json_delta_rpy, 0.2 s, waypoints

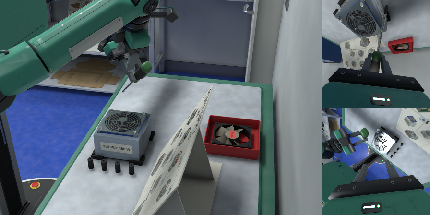R 555 -224 367, -30 37 -88, 57 -66 -48, 55. L 537 -67 231, 53 -41 -74, 61 79 0, 27. Base. Camera 859 -1146 795, -19 84 -52, 98 22 0

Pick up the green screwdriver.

{"right": {"position": {"x": -3.3, "y": 33.0, "z": -8.0}, "rotation": {"roll": -0.1, "pitch": 0.0, "yaw": 0.1}}, "left": {"position": {"x": -11.7, "y": -24.2, "z": 12.8}, "rotation": {"roll": -5.1, "pitch": -6.3, "yaw": -6.2}, "grip": 0.00}, "base": {"forward": 0.0, "left": 0.1, "turn_left": 0.0}}
